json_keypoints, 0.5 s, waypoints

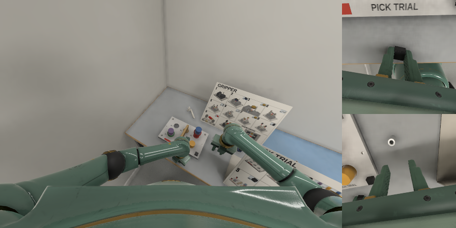R 322 -265 89, 0 1 -100, -50 -87 -1, 35. L 292 -47 17, 0 0 -100, -70 -71 0, 19. Base. Head 0 53. Camera 97 0 737, 60 0 -80, 0 -100 0
{"right": {"points": [321.5, -266.2, 209.3, 335.7, -241.0, 89.6, 307.9, -288.9, 89.1]}, "left": {"points": [292.3, -47.1, 136.6, 278.0, -60.9, 16.7, 305.5, -33.0, 16.6]}, "base": [0.0, 0.0, 0.000], "head": [0.002, 0.926]}

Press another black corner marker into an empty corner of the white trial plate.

{"left": {"points": [292.5, -46.9, 154.6, 281.9, -57.4, 34.6, 302.5, -36.4, 34.6]}, "head": [0.003, 0.925]}
